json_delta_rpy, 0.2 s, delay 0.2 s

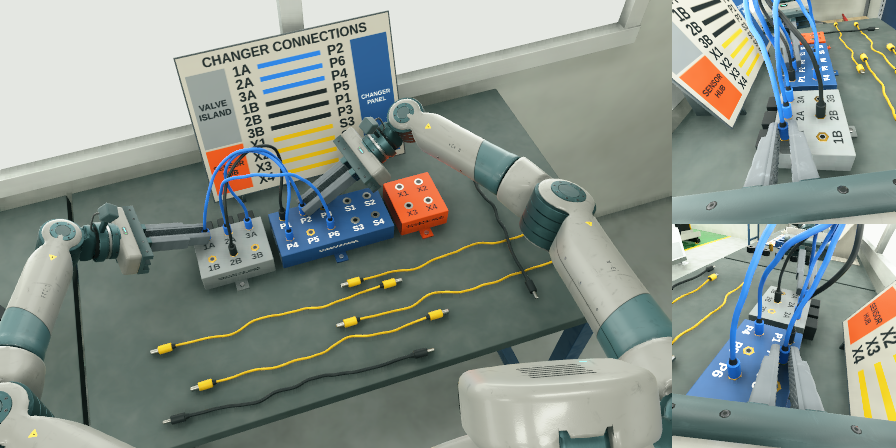R 733 105 61, -21 86 -46, 97 24 0, 13. L 715 318 62, 21 -86 -46, -97 -24 0, 13. Base. Camera -70 203 1053, 59 -11 -80, -24 -97 -4

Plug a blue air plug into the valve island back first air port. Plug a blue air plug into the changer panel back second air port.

{"right": {"position": {"x": 0.5, "y": -1.7, "z": 0.8}, "grip": 0.19}, "left": {"position": {"x": 0.0, "y": 0.1, "z": -0.2}, "grip": 0.19}}
